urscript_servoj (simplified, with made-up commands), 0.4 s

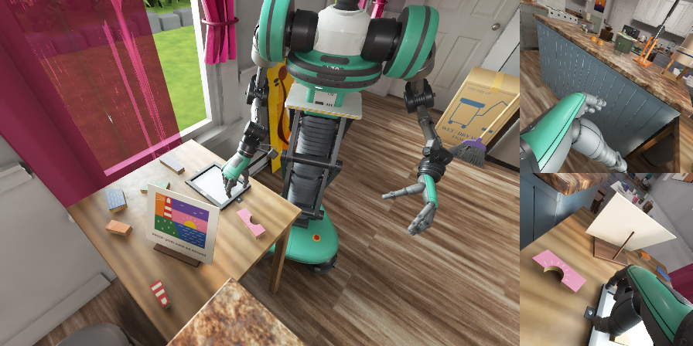R joints -20 13 -9 124 -17 -74 48, 362 -236 872, 3 3 -100, 86 -52 1, 35, tips 14 12 124, 15 81 126, 6 44 74, -10 40 66, -21 39 60. L joints -37 26 18 126 56 -33 40, 383 270 968, 41 -71 -57, -86 -51 2, 96, tips 15 12 123, 21 -106 124, 4 -106 125, -13 -107 122, -28 -104 102. Torso joints 383. Base. Camera 903 -26 1532, -69 -17 -70, -26 96 3
right: servoj([-0.3404, 0.2263, -0.1652, 2.1680, -0.2993, -1.2905, 0.8410])
right: rq_move(162)
right: set_thumb([0.014, 0.012, 0.124])
right: set_index([0.015, 0.081, 0.126])
right: set_middle([0.006, 0.044, 0.074])
right: set_ring([-0.010, 0.040, 0.066])
right: set_little([-0.021, 0.039, 0.060])
left: servoj([-0.6403, 0.4536, 0.3090, 2.1943, 0.9753, -0.5723, 0.6946])
left: rq_move(0)
left: set_thumb([0.015, 0.012, 0.123])
left: set_index([0.021, -0.106, 0.124])
left: set_middle([0.004, -0.106, 0.125])
left: set_ring([-0.013, -0.107, 0.122])
left: set_little([-0.028, -0.104, 0.102])
set_torso([0.383])
set_base([0.000, 0.000, 0.0000])

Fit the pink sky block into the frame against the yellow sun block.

right: servoj([-0.2334, 0.2271, -0.2368, 2.0186, -0.2466, -1.1000, 1.1288])
right: set_thumb([0.015, 0.012, 0.124])
right: set_middle([0.006, 0.043, 0.074])
right: set_ring([-0.010, 0.041, 0.065])
left: servoj([-0.6417, 0.4529, 0.3096, 2.1963, 0.9751, -0.5724, 0.6946])
set_base([0.000, 0.000, -0.0001])
